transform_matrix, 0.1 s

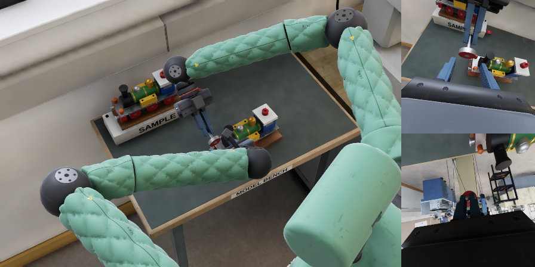R 670 -199 209, -76 14 -64, -16 -99 -2, 9. L 601 -192 203, 78 -14 -61, -18 -98 0, 56. Base. Camera -73 438 1552, 45 -37 -81, -67 -74 -4
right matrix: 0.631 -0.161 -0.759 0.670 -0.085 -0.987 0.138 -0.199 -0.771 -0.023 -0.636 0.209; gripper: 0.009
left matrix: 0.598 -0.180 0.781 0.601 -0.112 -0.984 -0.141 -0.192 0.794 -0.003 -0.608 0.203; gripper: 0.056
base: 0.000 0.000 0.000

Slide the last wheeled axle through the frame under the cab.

right matrix: 0.601 -0.179 -0.779 0.670 -0.102 -0.984 0.147 -0.204 -0.793 -0.009 -0.610 0.213; gripper: 0.000
left matrix: 0.597 -0.180 0.781 0.601 -0.112 -0.984 -0.142 -0.192 0.794 -0.003 -0.608 0.203
